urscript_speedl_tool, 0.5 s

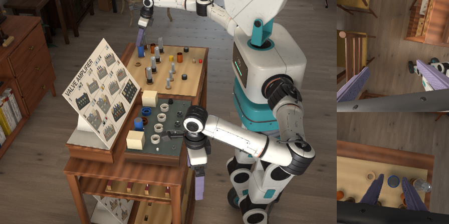R -210 1120 1930, -30 95 5, 18 1 98, 49. L 45 985 817, 0 100 0, -13 0 99, 128. Base. Camera 1233, -3 65 76, 100 4 0

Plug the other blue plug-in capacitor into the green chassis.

speedl(in_tool([-0.001, 0.005, 0.008, 0.00, 0.01, 0.00]), a=5) # right
rq_move(158) # right
speedl(in_tool([0.000, 0.000, 0.000, 0.00, 0.00, 0.00]), a=5) # left
rq_move(0) # left
set_base([0.000, 0.000, 0.000])
